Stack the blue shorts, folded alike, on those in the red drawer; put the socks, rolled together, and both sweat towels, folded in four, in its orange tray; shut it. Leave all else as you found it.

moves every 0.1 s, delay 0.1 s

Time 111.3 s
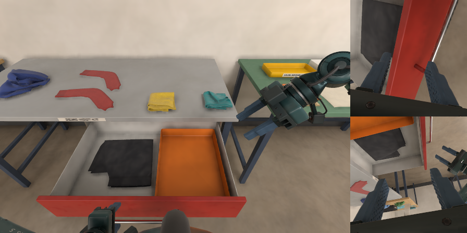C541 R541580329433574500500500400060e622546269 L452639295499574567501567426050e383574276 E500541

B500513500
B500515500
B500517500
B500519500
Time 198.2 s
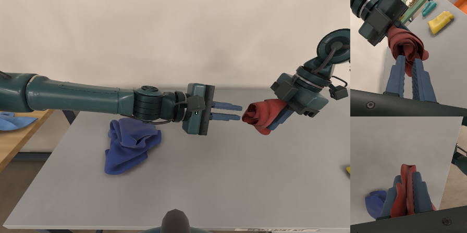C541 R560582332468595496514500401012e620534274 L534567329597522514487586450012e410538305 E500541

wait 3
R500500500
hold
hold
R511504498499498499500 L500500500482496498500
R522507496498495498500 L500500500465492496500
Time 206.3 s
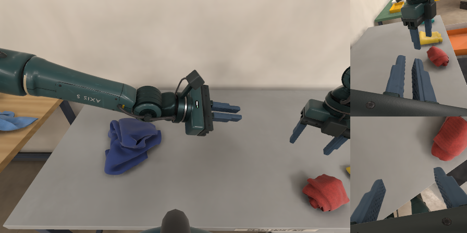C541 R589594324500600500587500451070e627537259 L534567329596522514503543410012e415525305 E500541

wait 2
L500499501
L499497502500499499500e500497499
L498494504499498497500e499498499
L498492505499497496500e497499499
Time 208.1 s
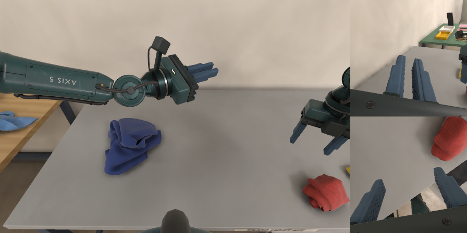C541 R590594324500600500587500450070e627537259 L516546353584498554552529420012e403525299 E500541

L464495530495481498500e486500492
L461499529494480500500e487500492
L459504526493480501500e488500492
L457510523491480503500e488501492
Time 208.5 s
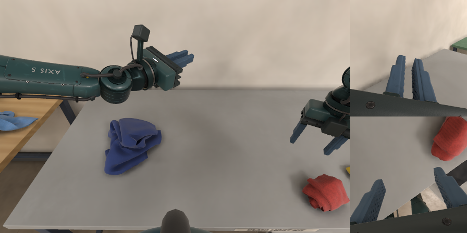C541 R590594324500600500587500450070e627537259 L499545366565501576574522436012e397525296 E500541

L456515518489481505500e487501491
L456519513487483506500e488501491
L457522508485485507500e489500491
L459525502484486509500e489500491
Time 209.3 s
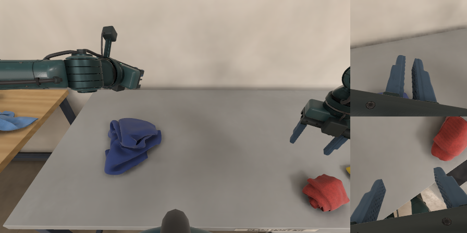C541 R590594324500600500587500450070e627537259 L461564370521549585592521466012e385526287 E500541

L453531482478493513500e487505488
L452530478477495514500e488505488
L453528474476498514500e487507487
L456524470475500512500e488506487
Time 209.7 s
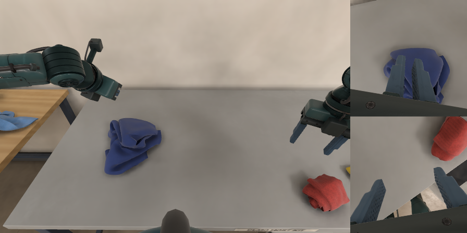C541 R590594324500600500587500450070e627537259 L440578361501577564590527466012e380529281 E500541

L462521467475502509500e489504487
L469516467477504506500e490506488
L474512468479506503500
L480509470481507501500
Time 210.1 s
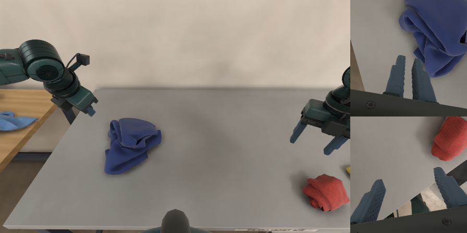C541 R590594324500600500587500450070e627537259 L425586346494594533585522452012e375531275 E500541

L485506472483506500500
L488504476485506499500
L491502480488506499500
L493501483490505498500
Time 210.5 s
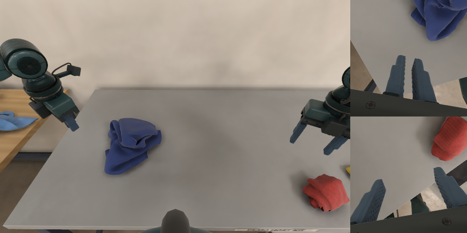C541 R590594324500600500587500450070e627537259 L419589334498600509579507440012e373532271 E500541

L496500488493503498500
L498500493496502499500
L499500497
hold
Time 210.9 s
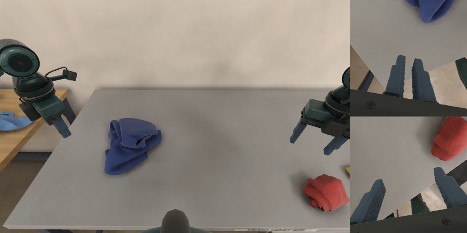C541 R590594324500600500587500450070e627537259 L417589329500600500576500435012e372533270 E500541

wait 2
L501503502500501500518
L506518510500507500500
L512534519500514500500
L514540522500517500500
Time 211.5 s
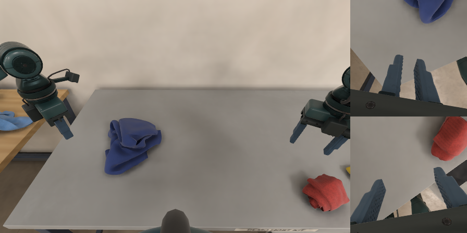C541 R590594324500600500587500450070e627537259 L419594332500600500571500430027e375535275 E500541

L513538521501518500500
L512535518501518500500
L511534516501517500500
L510533515501517500500e515511517
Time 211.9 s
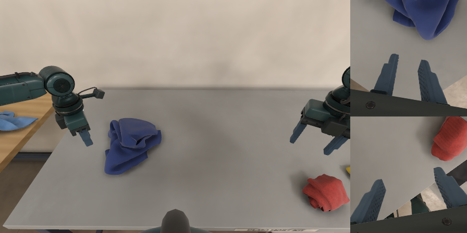C541 R590594324500600500587500450070e627537259 L424611341500600500550500413030e381541284 E500541

L508530513500517500500e514511514
L507528510500513500500e512512511
L507527509501509500500e512511511
L506525508501507500500
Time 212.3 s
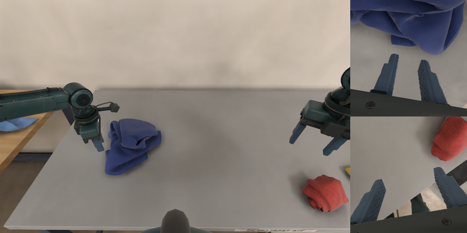C541 R590595324500600500587500450070e627538259 L428625346500600499529500404030e387547290 E500541

L505522507501506500500
L504520505500506500500
L503518503500506500500
L502511502
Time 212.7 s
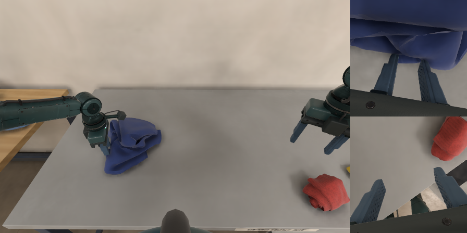C541 R590593324500600500587500450070e627537259 L430634349500600500519500402030e391550293 E500541

hold
hold
L496492500500499499506
L492484500500498499500
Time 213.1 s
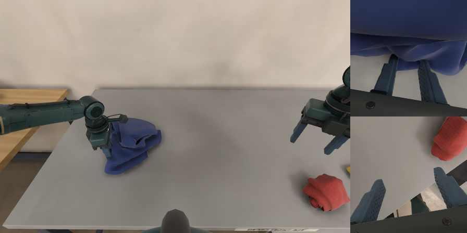C541 R590593324500600500587500450070e627537259 L430635349500600500518500402030e391550293 E500541

L492478501500495500500
L493475501500493500500
L494470504500489500500e495485497
L494467507500486500500e498483500
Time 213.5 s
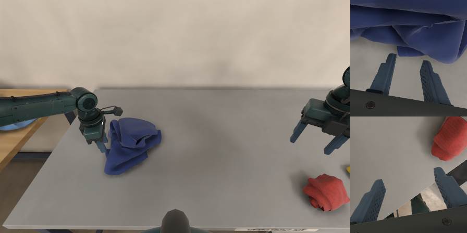C541 R590594324500600500587500450070e627537259 L426625350500600500527500404036e387545291 E500541

L496463510500486500500
L497462511499487500500
L498475507500491500500
L499492502
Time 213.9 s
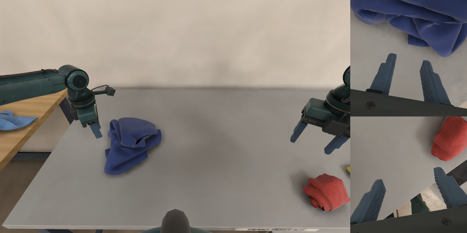C541 R590593324500600500587500450070e627537259 L425608354501600501546500411036e388539291 E500541

hold
hold
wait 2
B500501500
B500505500
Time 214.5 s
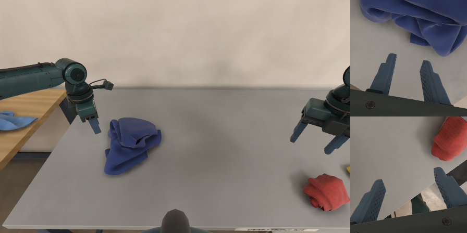C541 R590593324500600500587500450070e627537259 L424608354500600501547501412036e387539291 E500541

B501510500
B502515500
B503519499
B504524499
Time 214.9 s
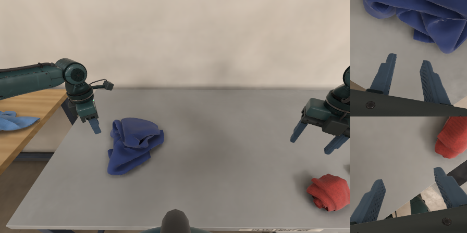C541 R590593324500600500587500450070e626537259 L424608354500600501547501412036e386539291 E500541

B504527499
B504530499
L500500500 B505533499
B505535499
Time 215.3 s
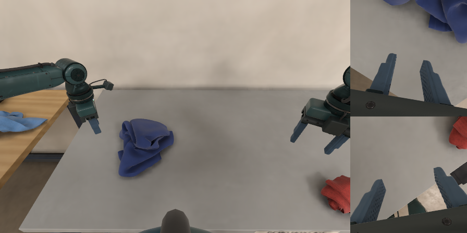C541 R590593324500600500587500450070e625537260 L424608354500600501547501412036e386539291 E500541

B505535499
B505536499
B506535499
B505534499
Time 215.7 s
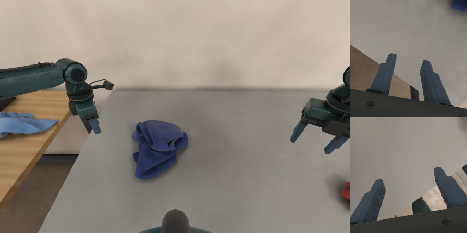C541 R590593324500600500587500450070e625537260 L425608354500600501547501412036e386539291 E500541

B505532499
R501500500 B504530499
B504526499
B503522500
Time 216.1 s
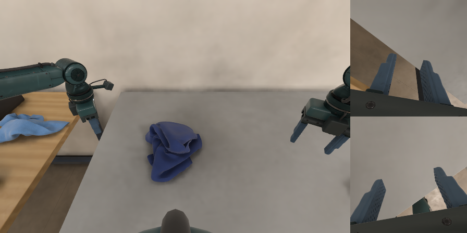C541 R590593324500600500587500450070e626537260 L425608354501600501547500412036e387539291 E500541

B503519500
B502514500
B501509500
hold
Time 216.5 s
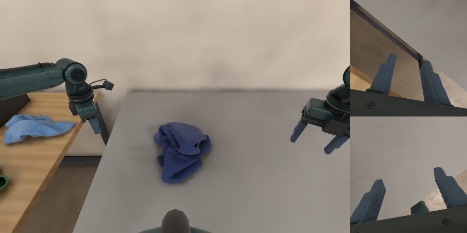C541 R590593324500600500587500450070e627537259 L425608354501600501547500412036e388539291 E500541

hold
hold
hold
hold
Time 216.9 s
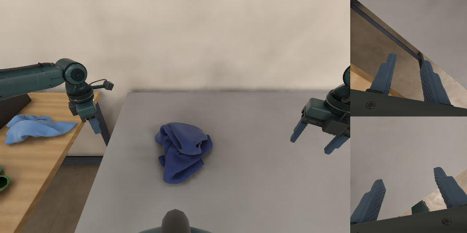C541 R590593324500600500587500450070e627537259 L425608354500600501547501412036e387539291 E500541

R500501500 L500501500
R500507500e500507500 L500507500e500507500
R500516500e500516500 L500516500e500516500
R500522500e500521500 L500522500e500521500
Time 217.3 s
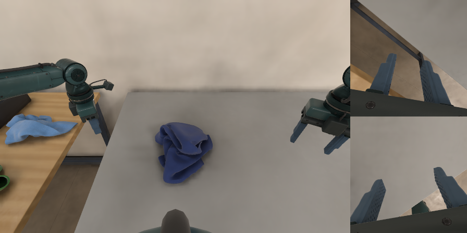C541 R590594324500600500587500450070e627538259 L425608354500600501547501412036e388540291 E500541

R500524500e500522500 L500524500e500522500
R500524500e500522500 L500524500e500523500
R500520500e500521500 L500520500e500521500
R500512500e500517500 L500512500e500515500
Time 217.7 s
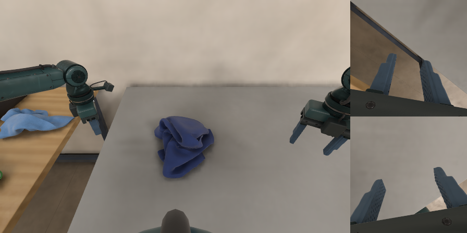C541 R590595324500600500587500450070e627538259 L424609354500600501547500412036e388541291 E500541

L500504500
hold
hold
hold
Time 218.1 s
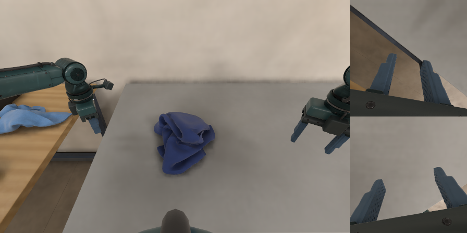C541 R590593324500600500587500450070e627537259 L425608354501600501547501412036e388539291 E500541

hold
R491498501500508500460
R482496502500516500460
R478495503500518500462
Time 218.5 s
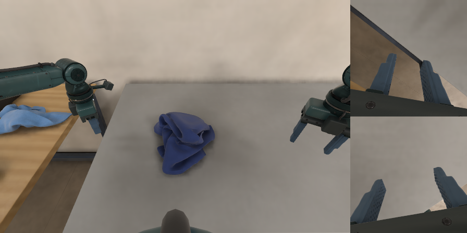C541 R587593324500600500582500443061e626537262 L424608354500600501547501412036e388539291 E500541

R479495503500518500500
R479496502500518500500
R480496502500518500500
R480496502500518501500
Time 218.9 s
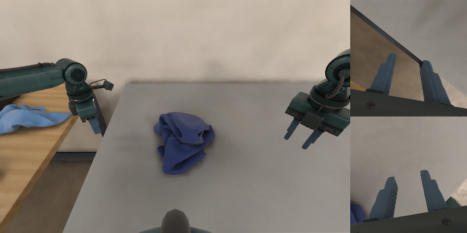C541 R578590325500600500563500423028e624535268 L425608354500600501547501412036e388539291 E500541

R480496502500518501500
R480497502500518500500e492492513
R480497503500518500500e491492514
R480496503500518500500
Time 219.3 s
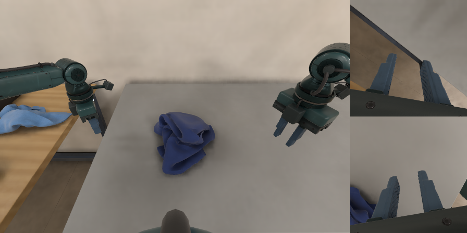C541 R569588326500600500539500408028e620532274 L425608354500600501547501412036e388539291 E500541

R481497502500518500500
R481497502500518500500
R480497503500518501500
R481497503500518501500
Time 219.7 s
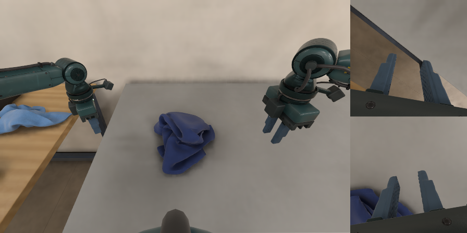C541 R560587327500600500512500401028e616531280 L425608354500600501547501412036e388539291 E500541

R481498502500519500500
R481498502500519500500
R482498503500518500500
R482499503500518500500
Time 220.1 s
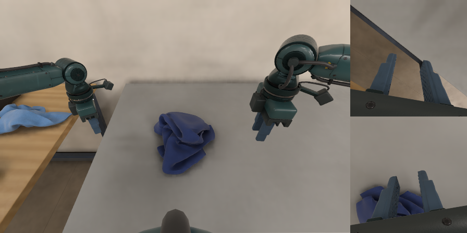C541 R551586329500600500483500401028e611530285 L425608354500600501547501412036e388539291 E500541

R482499502500518500500
R482499502500518500500
R482499503500518500500
R482500503500518500500e488494510
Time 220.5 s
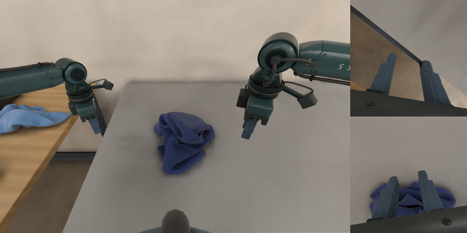C541 R543585330500600500457500410028e606529291 L425608354500600501547501412036e388539291 E500541

R483500502500518501500
R483500503500518500500
R483500503500518500500
R483501502500518500500
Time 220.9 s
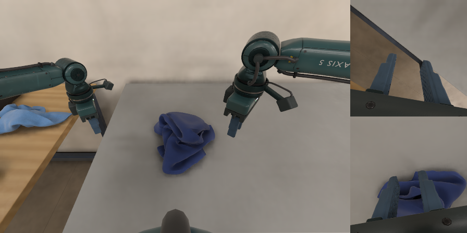C541 R536586331500600499433500425028e600527295 L425608354500600501547501412036e388539291 E500541

R483500503501518500500
R484500503501518500500
R484501502500518500500
R484501502500518501500
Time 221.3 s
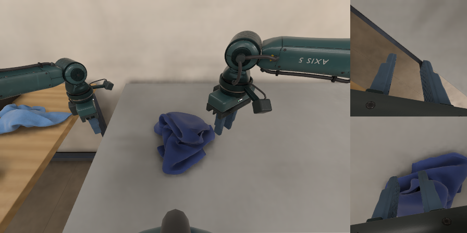C541 R528586332500600500415500447028e594526299 L425608354500600501547501412036e388539291 E500541

R484501503500518501500
R484501503500518500500
R484501503500518500500e485495507
R484501503500518500500
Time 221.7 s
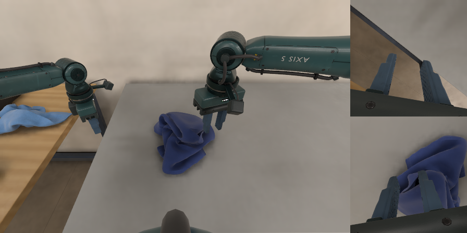C541 R521586333500600500404500473028e588525302 L425608354500600501547501412036e388539291 E500541

R485502503500518500500
R485503502500518500500
R485502503500518500500
R485502503500518500500
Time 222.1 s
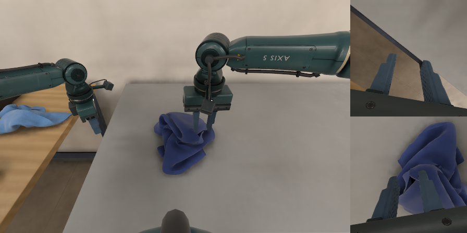C541 R514587334500600500400500501028e581524305 L425608354500600501547501412036e388539291 E500541

R485502503500518500500
R485502502500518500500
R485502502500518500500
R485503503500518500500
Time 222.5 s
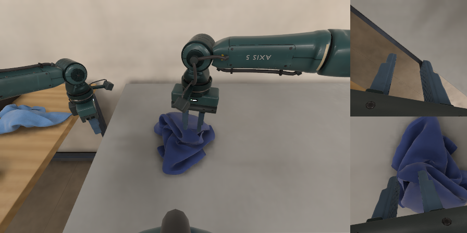C541 R507588336500600500404500528028e575524307 L425608354500600501547501412036e388539291 E500541

R485503503501518500500
R485503503501518500500
R485503503500518501500
R484504503500518501500
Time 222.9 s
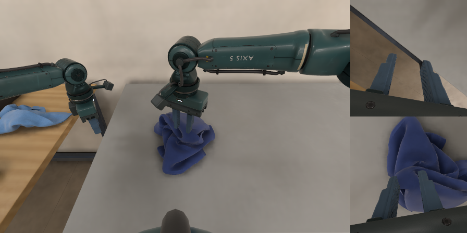C541 R501589337500600500416500554028e568525308 L425608354500600501547501412036e388539291 E500541

R485504503500518500500
R485504503500518500500
R485505503500518500500
R484507503500518500500
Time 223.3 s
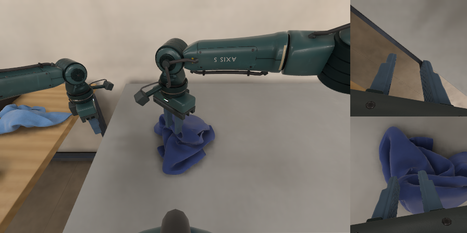C541 R494591338500600500434500575028e561525310 L425608354500600501547501412036e388539291 E500541

R483511503500518500500
R482518504500518500500
R482524504500518500500
R486527503500517500500e483511501
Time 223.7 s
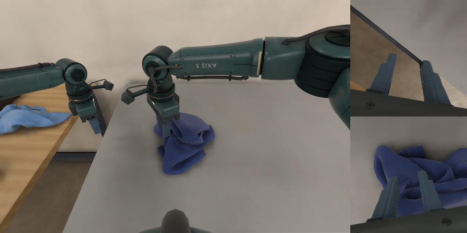C541 R486598340500600500458501591028e552530311 L425608354500600501547501412036e388539291 E500541

R491527502501515501500
R496526501501509501500
R499524501
R499524500500500500500
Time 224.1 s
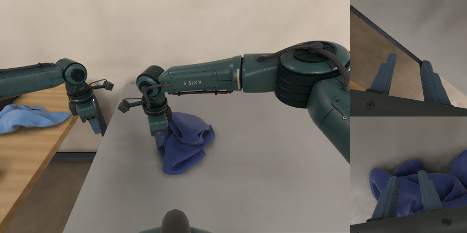C541 R483611341500600500475500597028e548535311 L425608354500600501547501412036e388539291 E500541

R500522500
R501513500
hold
hold
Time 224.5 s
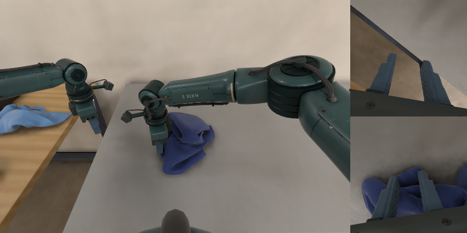C541 R483617341500600500475500597028e547539311 L425608354500600501547501412036e388539291 E500541

hold
R500503503
R501507506
R502508504
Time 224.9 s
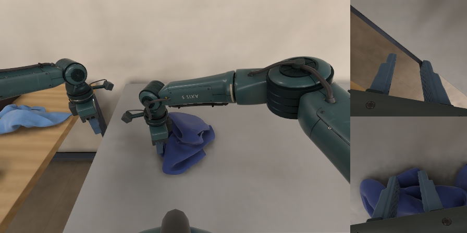C541 R483619342500600500475500597028e547540311 L425608354500600501547501412036e388539291 E500541

R502508502
R501509501
R501509500
R500506500
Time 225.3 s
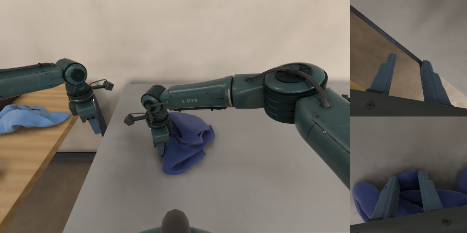C541 R484622342500600500475500597028e547542311 L425608354500600501547500412036e388539291 E500541

R500502500
hold
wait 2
R500503500
R500505500
